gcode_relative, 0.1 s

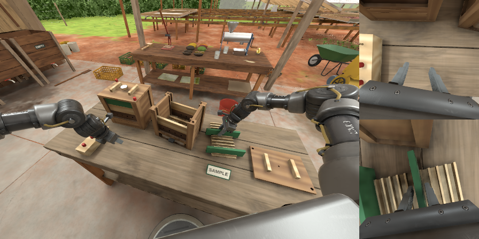R 568 -361 864, 11 33 -94, 95 -31 1, 30. L 577 258 928, 33 -12 -94, -59 -80 -11, 52. Base. Head -11 45. Camera 130 -15 1477, 69 -13 -71, -18 -98 0

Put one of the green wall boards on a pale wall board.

T1 G91 G1 X0.0 Y0.0 Z0.0 A0.0 B0.0 C0.0 S0.0
